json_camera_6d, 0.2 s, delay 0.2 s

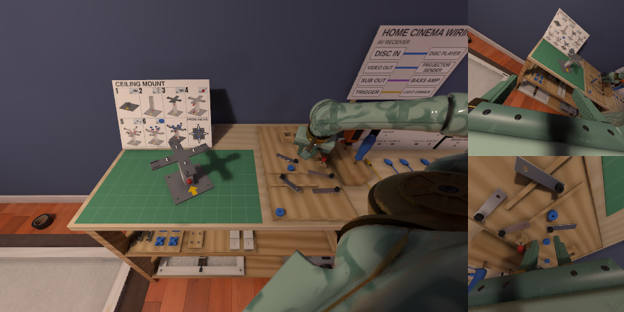R 260 -11 633, 9 43 90, -93 -29 23, 30. L -420 259 34, 1 -23 97, 93 -35 -9, 110. Base. Head -40 43. Camera 531, 0 -74 -68
{"right": {"position": [0.260, -0.011, 0.633], "rotation": [-0.360, 0.855, -0.374, -0.929, -0.292, 0.228], "gripper": 0.030}, "left": {"position": [-0.420, 0.259, 0.034], "rotation": [-0.358, -0.908, -0.216, 0.934, -0.347, -0.092], "gripper": 0.110}, "base": [0.000, 0.000, 0.000], "head": [-0.689, 0.743]}

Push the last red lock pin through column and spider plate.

{"right": {"position": [0.326, -0.032, 0.638], "rotation": [-0.865, 0.429, -0.259, -0.495, -0.648, 0.579], "gripper": 0.030}, "left": {"position": [-0.420, 0.259, 0.034], "rotation": [-0.359, -0.908, -0.215, 0.933, -0.347, -0.092], "gripper": 0.110}, "base": [0.000, 0.000, 0.000], "head": [-0.689, 0.743]}
